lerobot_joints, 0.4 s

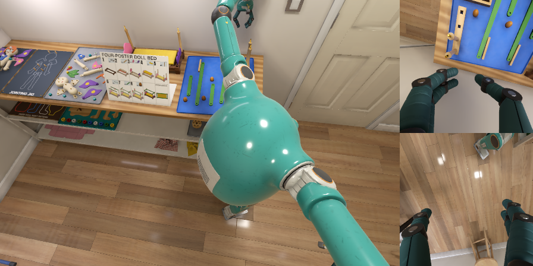R joints 65 133 -113 144 69 -36 -22, 113 -456 64, 1 1 -100, 64 77 1, 126, tips 0 -75 146, 12 74 147, -12 74 147. L joints 72 105 -67 52 -74 95 128, 324 730 286, 0 0 -100, -95 31 0, 30, tips 0 24 145, 12 -23 146, -12 -23 146. Torso joints 474. Base. Camera -305 -293 1024, 14 49 -86, 93 -36 -5
{"right_j1.pos": 64.7, "right_j2.pos": 133.4, "right_j3.pos": -113.0, "right_j4.pos": 143.5, "right_j5.pos": 69.0, "right_j6.pos": -36.4, "right_j7.pos": -21.6, "right_grip.pos": 100, "right_thumb_x.pos": 0.0, "right_thumb_y.pos": -74.9, "right_thumb_z.pos": 145.6, "right_index_x.pos": 11.5, "right_index_y.pos": 73.7, "right_index_z.pos": 146.7, "right_middle_x.pos": -11.5, "right_middle_y.pos": 73.7, "right_middle_z.pos": 146.7, "left_j1.pos": 72.5, "left_j2.pos": 105.3, "left_j3.pos": -66.9, "left_j4.pos": 51.7, "left_j5.pos": -73.6, "left_j6.pos": 95.4, "left_j7.pos": 128.5, "left_grip.pos": 24, "left_thumb_x.pos": 0.0, "left_thumb_y.pos": 24.2, "left_thumb_z.pos": 145.1, "left_index_x.pos": 11.5, "left_index_y.pos": -23.0, "left_index_z.pos": 146.1, "left_middle_x.pos": -11.5, "left_middle_y.pos": -22.6, "left_middle_z.pos": 146.1, "t1.pos": 473.6, "forward.pos": 0.0, "left.pos": 0.0, "turn_left.pos": 0.0}

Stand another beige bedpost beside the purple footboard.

{"right_j1.pos": 64.7, "right_j2.pos": 133.5, "right_j3.pos": -113.1, "right_j4.pos": 143.7, "right_j5.pos": 68.7, "right_j6.pos": -36.4, "right_j7.pos": -21.4, "right_grip.pos": 100, "right_thumb_x.pos": 0.0, "right_thumb_y.pos": -74.9, "right_thumb_z.pos": 145.6, "right_index_x.pos": 11.5, "right_index_y.pos": 73.6, "right_index_z.pos": 146.8, "right_middle_x.pos": -11.5, "right_middle_y.pos": 73.6, "right_middle_z.pos": 146.8, "left_j1.pos": 72.4, "left_j2.pos": 105.3, "left_j3.pos": -67.0, "left_j4.pos": 51.5, "left_j5.pos": -73.5, "left_j6.pos": 95.3, "left_j7.pos": 128.3, "left_grip.pos": 24, "left_thumb_x.pos": 0.0, "left_thumb_y.pos": 24.5, "left_thumb_z.pos": 145.2, "left_index_x.pos": 11.5, "left_index_y.pos": -23.1, "left_index_z.pos": 146.0, "left_middle_x.pos": -11.5, "left_middle_y.pos": -23.4, "left_middle_z.pos": 146.4, "t1.pos": 473.7, "forward.pos": 11.2, "left.pos": -7.2, "turn_left.pos": 0.0}
